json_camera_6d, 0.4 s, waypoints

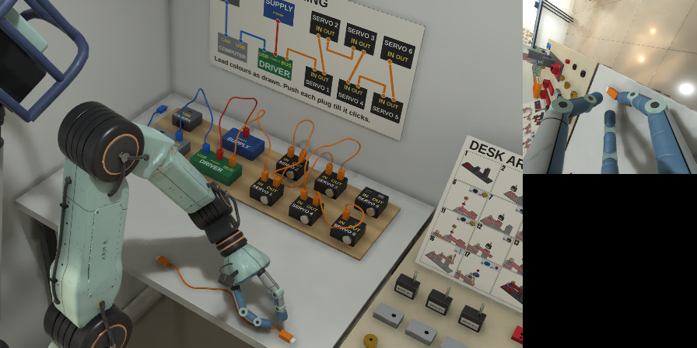R 28 276 1411, 53 85 -2, -48 32 82, 25, tips 0 -21 147, 18 10 147, -18 10 147. Base. Camera 1152, 5 -77 -64
{"arm": {"position": [0.028, 0.276, 1.411], "rotation": [-0.702, 0.420, -0.575, -0.480, 0.318, 0.818], "gripper": 0.025, "thumb": [0.000, -0.021, 0.147], "index": [0.018, 0.010, 0.147], "middle": [-0.018, 0.010, 0.147]}, "base": [0.000, 0.000, 0.000]}

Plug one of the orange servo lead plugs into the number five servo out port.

{"arm": {"position": [0.043, 0.302, 1.410], "rotation": [-0.717, 0.410, -0.564, -0.467, 0.317, 0.825], "gripper": 0.025, "thumb": [0.000, -0.021, 0.147], "index": [0.018, 0.010, 0.147], "middle": [-0.018, 0.010, 0.147]}, "base": [0.000, 0.000, 0.000]}
